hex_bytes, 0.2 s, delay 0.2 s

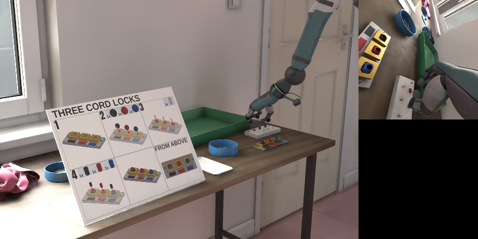R 302 514 1810, -6 92 39, -99 0 -15, 7, tips 18 31 106, 18 63 108, 6 43 75. Base. Camera 563, 0 27 96, 100 0 0

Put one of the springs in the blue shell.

7F1835871804801809EBD800800800800800800800800800800800800
